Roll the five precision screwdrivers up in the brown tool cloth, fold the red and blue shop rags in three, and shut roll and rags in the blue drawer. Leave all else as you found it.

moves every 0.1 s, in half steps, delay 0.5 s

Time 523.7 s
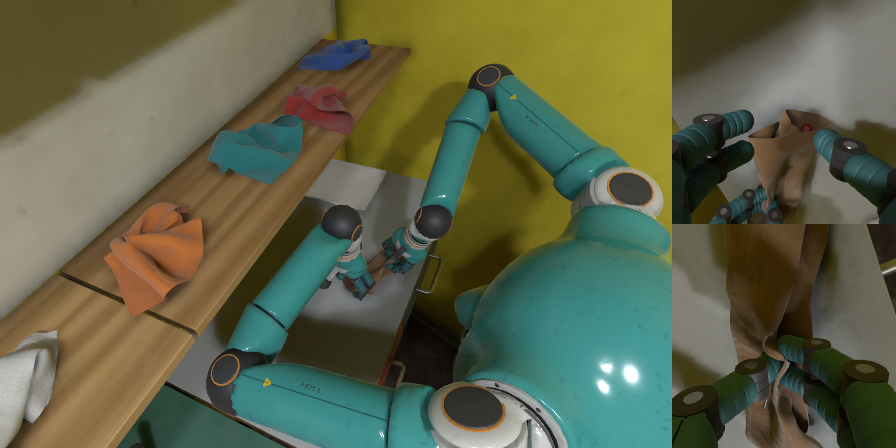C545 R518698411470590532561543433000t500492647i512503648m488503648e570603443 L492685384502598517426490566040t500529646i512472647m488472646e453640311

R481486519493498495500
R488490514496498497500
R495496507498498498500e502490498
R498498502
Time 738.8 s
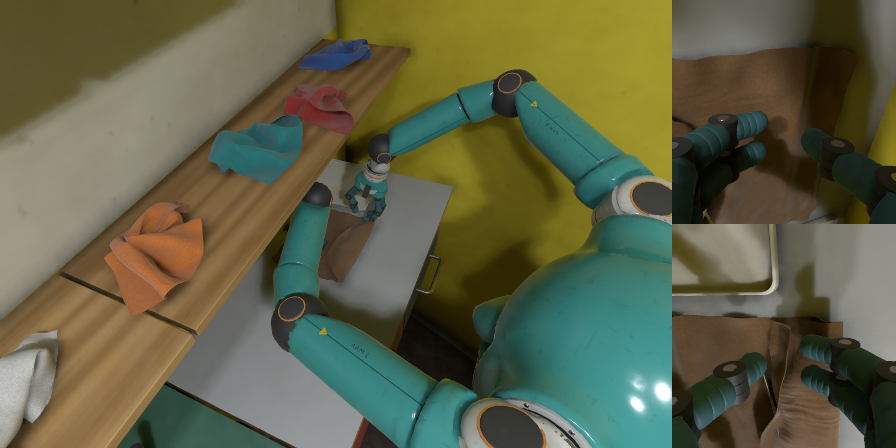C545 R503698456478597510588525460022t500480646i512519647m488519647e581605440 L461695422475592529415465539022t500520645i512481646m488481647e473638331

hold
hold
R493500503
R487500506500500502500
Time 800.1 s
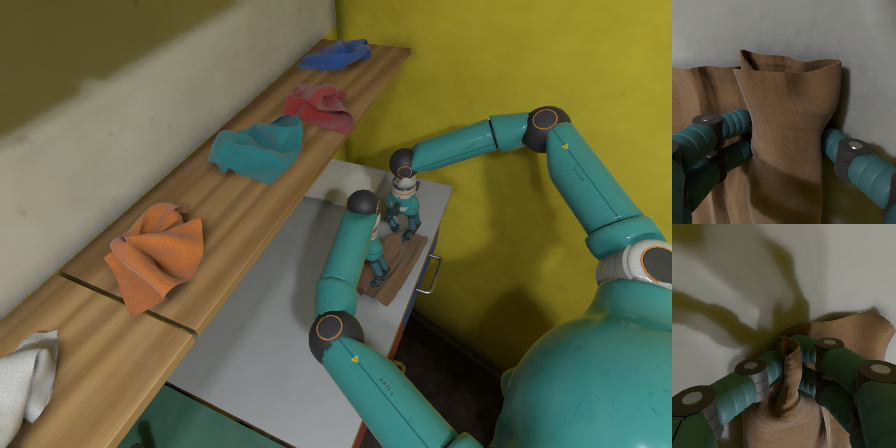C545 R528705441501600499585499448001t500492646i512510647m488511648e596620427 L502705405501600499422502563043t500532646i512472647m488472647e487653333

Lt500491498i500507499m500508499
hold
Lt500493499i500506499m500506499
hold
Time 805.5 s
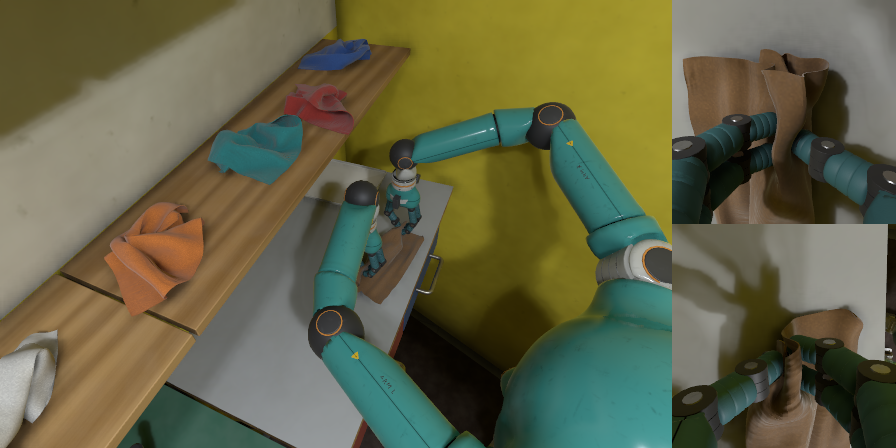C545 R528699441501600500585499448001t500492646i512510647m488511648e597617427 L501699406501600499422502563005t500512643i512490645m488490645e487649333

Lt500496499
hold
Li500504499
Lm500503500
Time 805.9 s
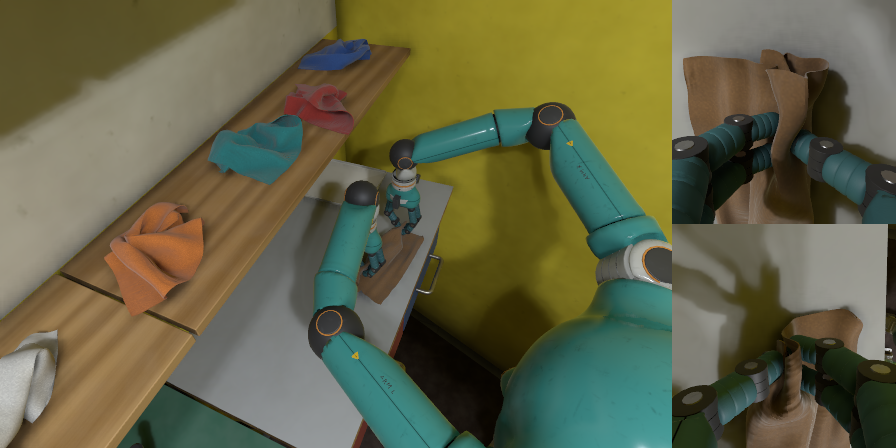C545 R528699441501600500585499448001t500492646i512510647m488511648e597617427 L501699406501600499422502563003t500511643i512491645m488492645e487649333

hold
Lm500504499
Lt500495499i500505499
hold
Lt500495498i500505498
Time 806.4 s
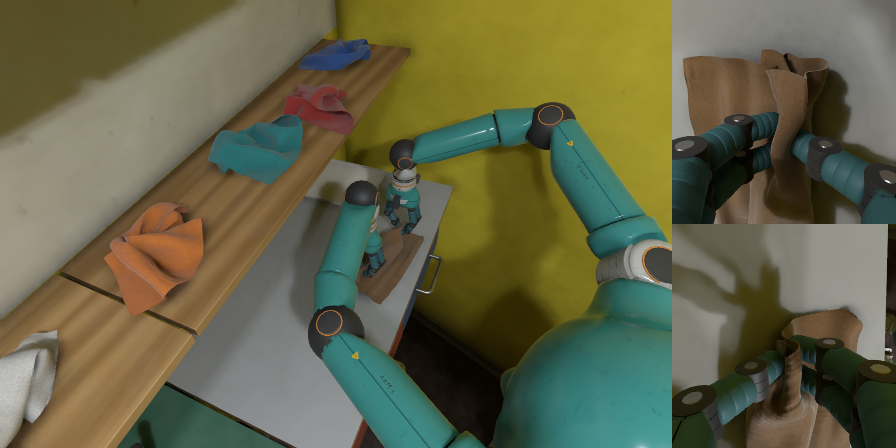C545 R528699441501600500585499448001t500492646i512510647m488511648e597617427 L501699406501600499422502563003t500511643i512491645m488492645e487649333

Lt500494498i500506498m500505499
hold
hold
R500498500500500502500 L500496500502500502500m500505498
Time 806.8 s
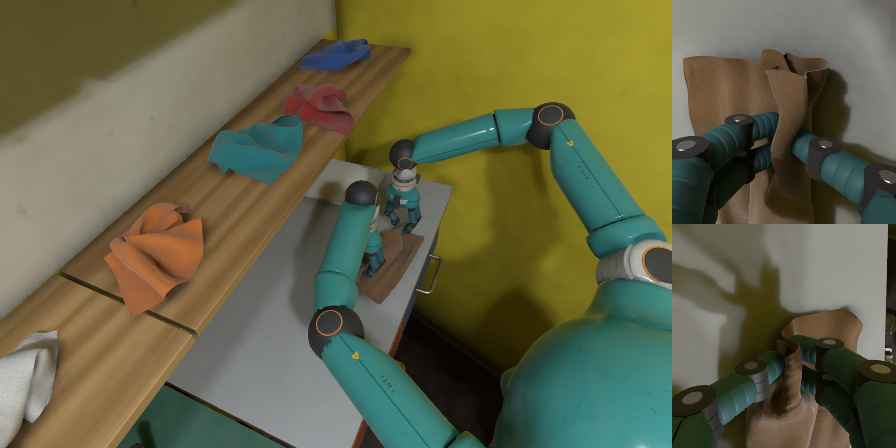C545 R528699441501600500585499448001t500492646i512510647m488511648e597617427 L501699406501600499422502563003t500511644i512491646m488492645e487649333

R500496502501502504500e505488497 L500490500503500505500i500507498
R500492502503502505500e509488497 L500486500503500505500
R498492500503502505500e512494500 L498482500503500505500t500493497i500507497
R500492500503502507500e512492500 L498482500505500505500m500505498
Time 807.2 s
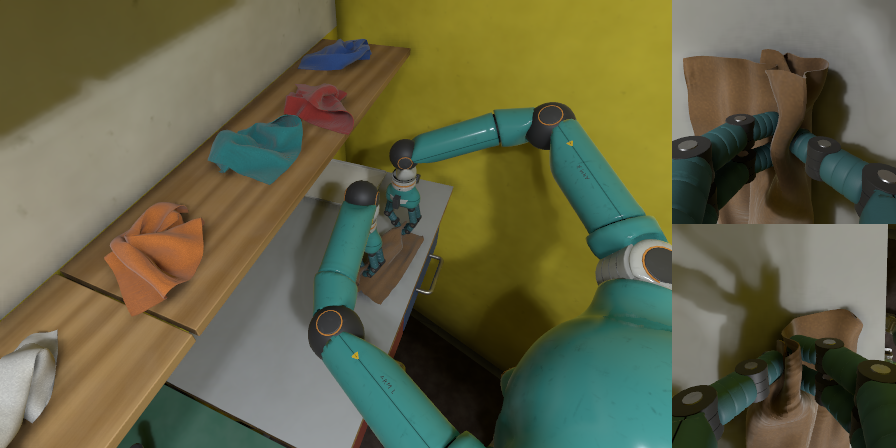C545 R528699441501600500585499448001t500492646i512510647m488511648e597617427 L501699406501600499422502563002t500511644i512491646m488492646e487649333

R500492500505502507500e514492500 L498482502505500507500
R498490500505502507500e514494500 L498484500505500507500
R498492500503502507500 L498484500505500505500
R500494500503502505500 L498486500504500503500
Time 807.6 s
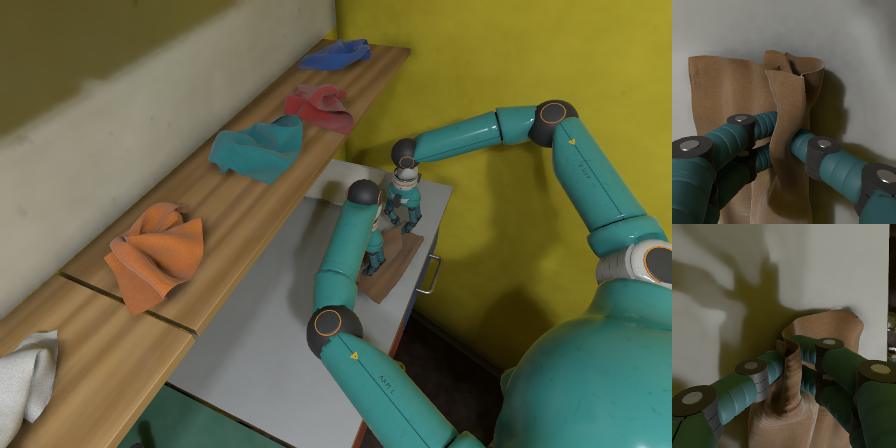C545 R528698441499600501585501447001t500492647i512510647m488511648e598616427 L501698406499600501422499563002t500511644i512492647m488493646e486648333

L500490502502500502500
R500498500 L500496500
hold
hold
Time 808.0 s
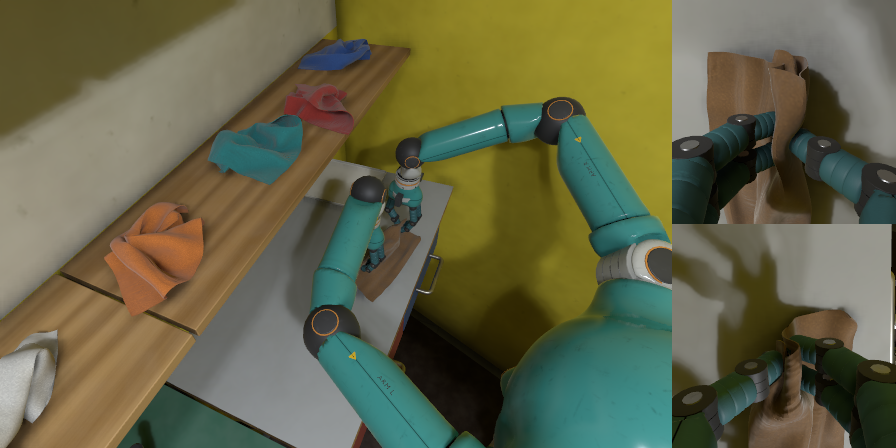C545 R527696441494600504584507446001t500492647i512510647m488511648e601614427 L501694406494600504422493563002t500511644i512492646m488493646e485646332

R500500500
hold
R498498502502500502500 L500496502502500502500
R496492501503502507500 L498490502506500503500
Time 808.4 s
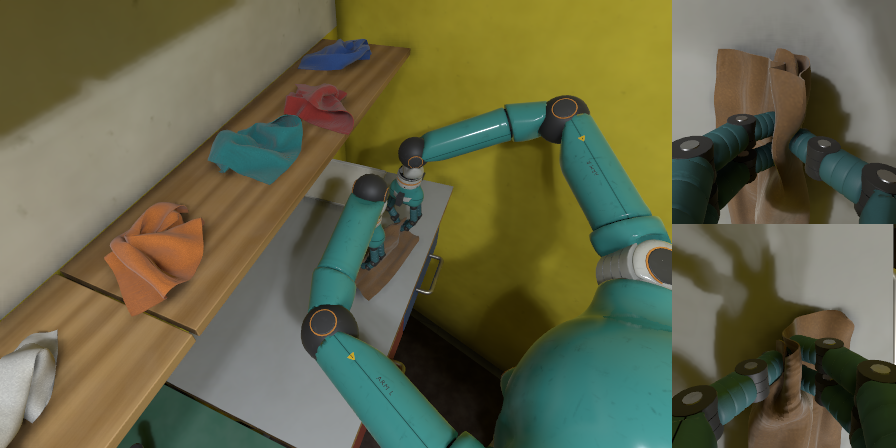C545 R527695441492600505583510445001t500492647i512510647m488511648e602614427 L501692406493600506423490563002t500511644i512492646m488493646e485645332

R493486503506504511500 L494482501509500506500
R491482505510506514500 L491478503513500508500
R487480506512506514500 L489474504515500510500
R485480508510504516500i500491497 L487474504515502510500
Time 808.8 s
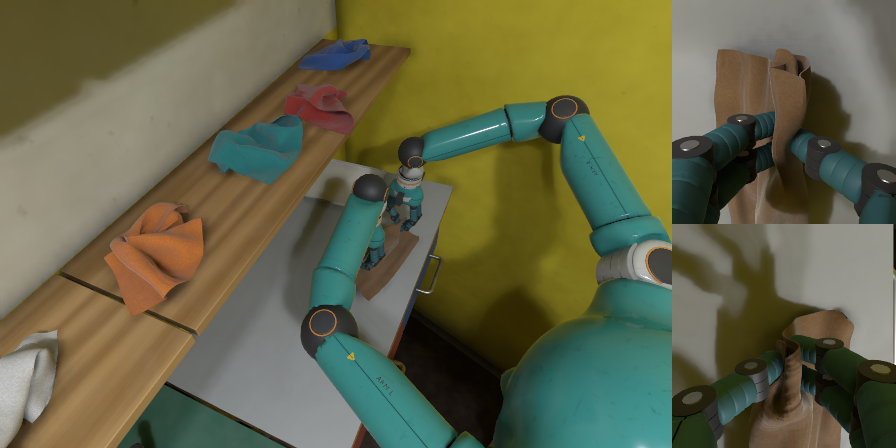C545 R527695442492600505583510445001t500492647i512510647m488511648e602614427 L501692406493600506423490563002t500511644i512492646m488493646e485645332

R483484507510502516500 L487476506513500510500
R482486509510502514500 L483480507512498512500
R480488511510502514500e503490496 L480482509512498514500
R480488509510500514500 L478482511512498514500
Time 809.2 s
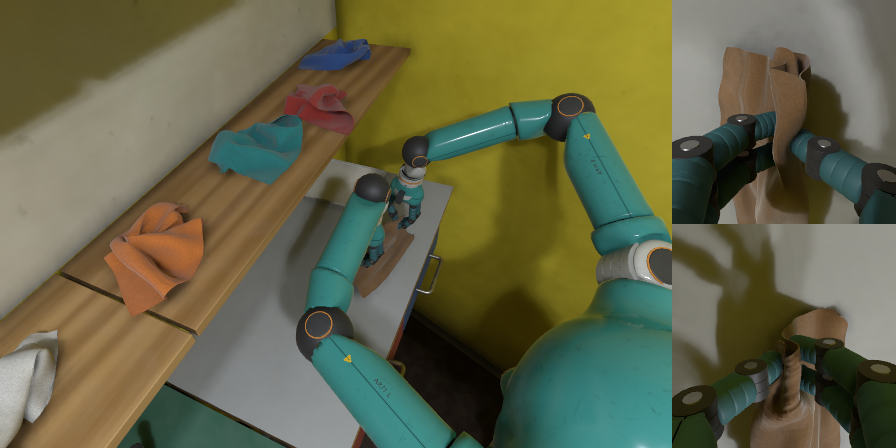C545 R526693442485598510581518444001t500492647i512510647m488511648e605613427 L499689407488599512423483562002t500511644i512492646m488493646e483644330

R478488509510500514500 L478482513512498514500
R480488511510500514500 L480486511512498516500
R482488509508500511500 L482486509510498514500
R487492506507500509500 L487488508509498509500
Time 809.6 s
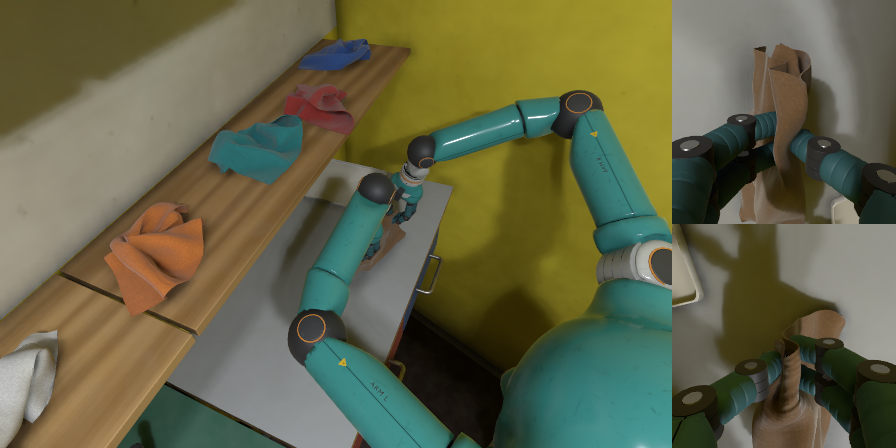C545 R522689444475595518577531444001t500492647i512510647m488510648e608611426 L496684408480596522425471559002t500511644i512492646m488493646e480641327

R491496503505500507500 L491492505505500507500
L496498501
hold
hold
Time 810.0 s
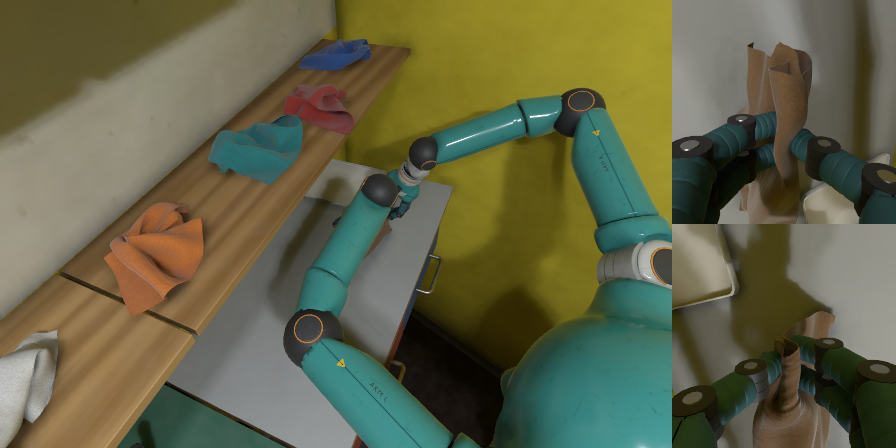C545 R517686447466591525573542447001t500492647i512510647m488510648e608610426 L491680411470591529428458555002t500511644i512492646m488493646e479639326

hold
hold
hold
hold
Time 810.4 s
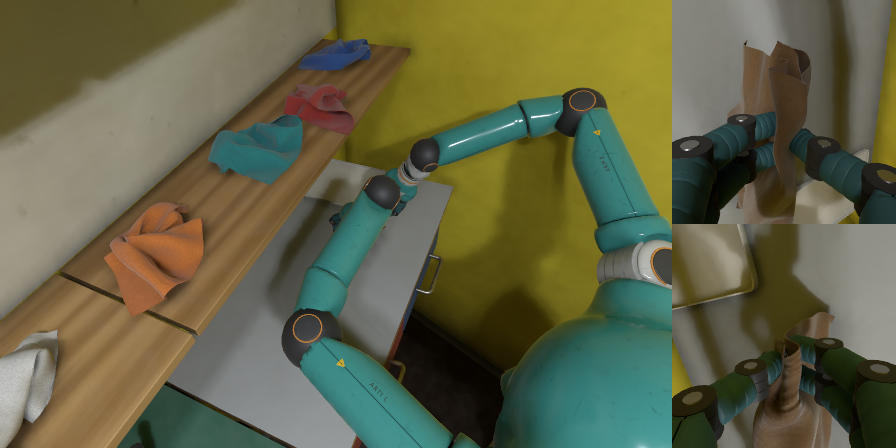C545 R515685448461588528571548448001t500492647i512510647m488510648e609610426 L489678412465588533430452553002t500511644i512492646m488493646e479639326

hold
R495502503503500505500 L494502501505500505500
R489504506509500509500 L489506504509498509500
R480508509512500516500 L483512507512498514500
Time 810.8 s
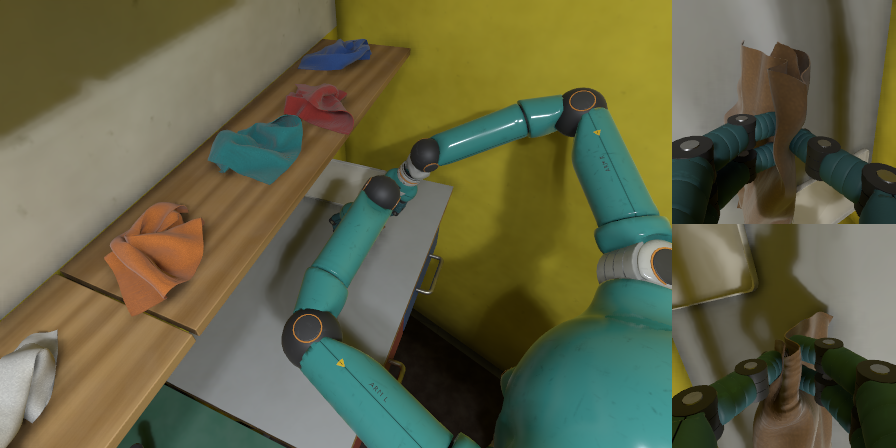C545 R515685448461588528571548448001t500492647i512510647m488510648e609610426 L489679412465588533430452553002t500511644i512492646m488493646e479639326

R476510510513500520500 L478512511513498518500
R476512512515500521500 L476514510515498521500
R478512511515500521500 L480514511515498519500
R492518501510500514500e499510504 L491518505510500512500
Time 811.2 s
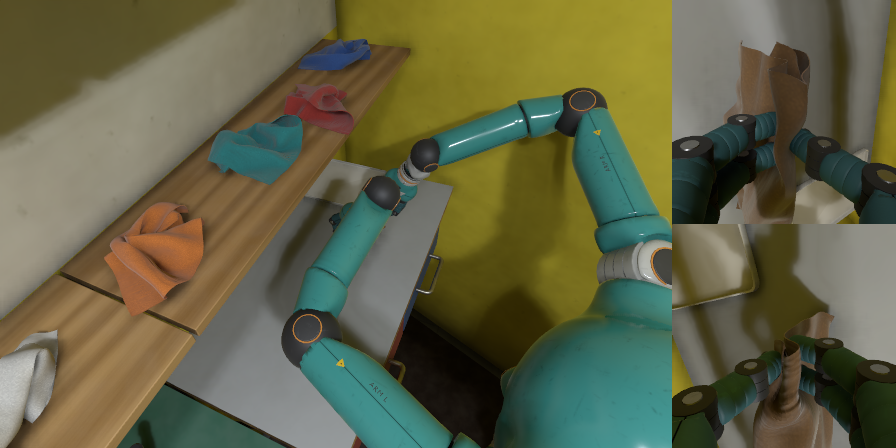C545 R515685448460587529570549449001t500492647i512510647m488510648e609610426 L488679412464587534431450553002t500511644i512492646m488493646e478639325

R507520495 L502522498505500507500
R515522492 L513524494
R519526493 L517524493
R520522491498500498500 L522520491498500498500
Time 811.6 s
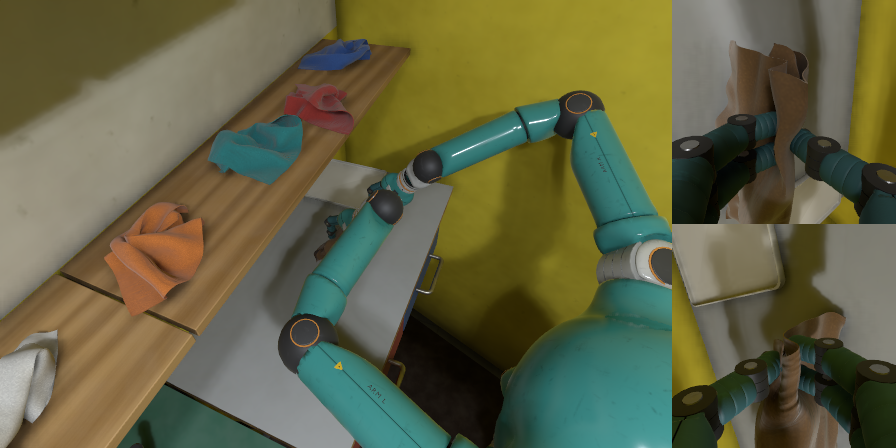C545 R510687450449578537563563454001t500492647i512510647m488510648e608612427 L484681414453578541437438546002t500511644i512492646m488493646e477641324

R522516489495500495500 L524518488495500495500
R524514488495500493500 L524514488495500493500
R526514488495500493500 L524512488495500491500
R526512490493500491500 L526512488493500491500
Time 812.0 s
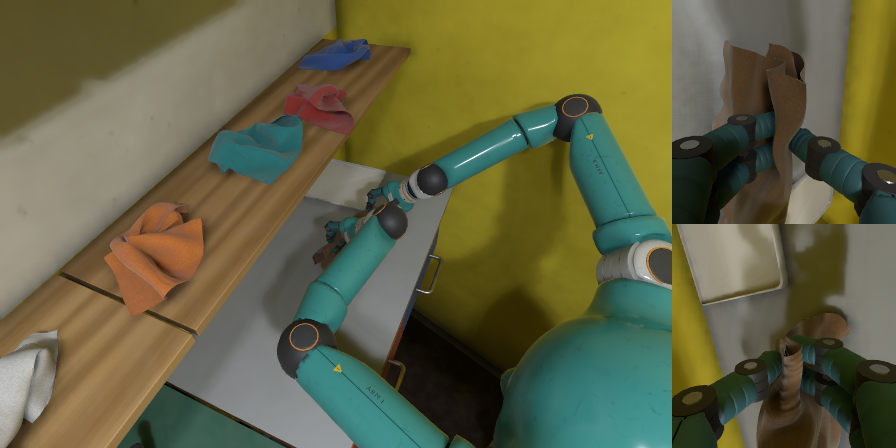C545 R510691450445573540559568457001t500492647i512510647m488510648e609614428 L483686414448573545441432543001t500511644i512492646m488493646e476644324

R526510490492500489500 L526512488491500491500
R524510488492500487500 L526510490492500489500
R524510488492500487500 L524510490490500486500
R520508491491500491500e510504502 L520508491492500489500
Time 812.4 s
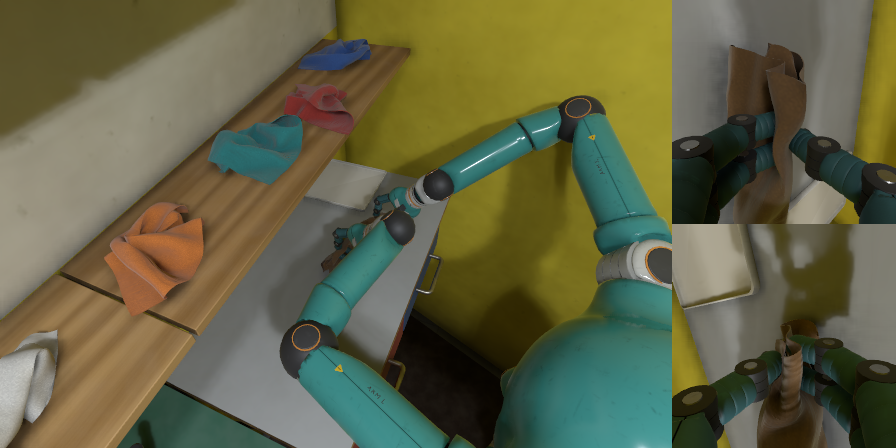C545 R514695448447575539561566455001t500492647i512510647m488510648e611615429 L488690412450575543439434545001t500511644i512492646m488493646e477646324

R515506494493500493500e512510504 L513504494495500493500
Re506508503 L507502497
L502500498
hold
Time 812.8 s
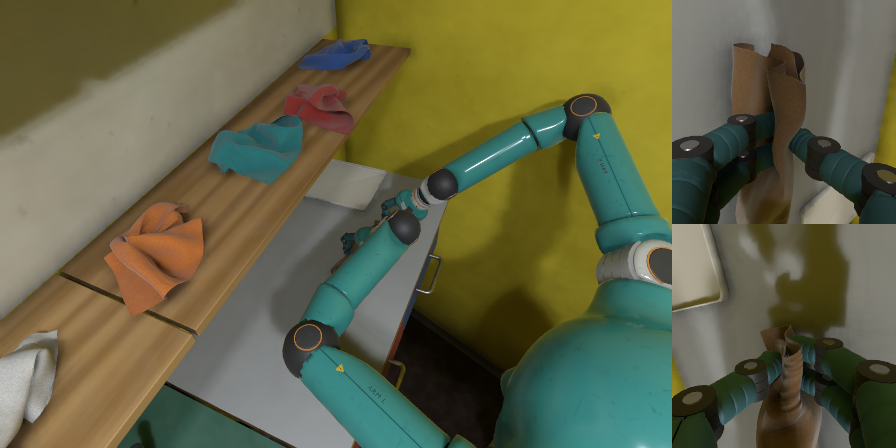C545 R520698445453581534566558452001t500492647i512510647m488510648e613614428 L494692409456581539434441548001t500511644i512492646m488493646e478647325

hold
R502502500497500495500 L502504498497500495500
R504506499494500489500 L504508499493500491500
R507510497490500484500 L507512497490500486500
